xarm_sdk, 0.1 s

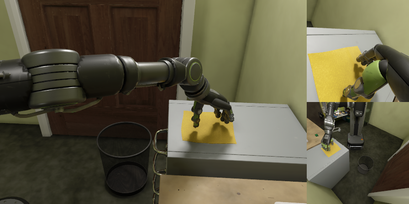R 680 -330 647, 0 0 -100, 96 -28 0, 68, tips 16 7 114, 25 89 113, 6 93 114, -11 93 111, -29 92 94. Camera 143 -691 1103, 56 63 -54, 75 -66 1
arm.set_servo_cartesian([680.3, -330.3, 647.1, 179.8, 0.2, 73.8])
arm.set_gripper_position(694)
arm.move_thumb(16.3, 6.8, 113.5)
arm.move_index(24.5, 89.2, 112.6)
arm.move_middle(6.4, 93.3, 114.3)
arm.move_ring(-11.4, 93.3, 111.0)
arm.move_little(-28.9, 92.2, 93.7)

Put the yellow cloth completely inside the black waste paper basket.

arm.set_servo_cartesian([680.0, -330.7, 640.7, 179.9, 0.2, 73.8])
arm.set_gripper_position(699)
arm.move_thumb(16.4, 6.5, 113.5)
arm.move_index(25.0, 92.7, 112.1)
arm.move_middle(6.4, 93.7, 114.3)
arm.move_little(-28.9, 92.3, 94.1)
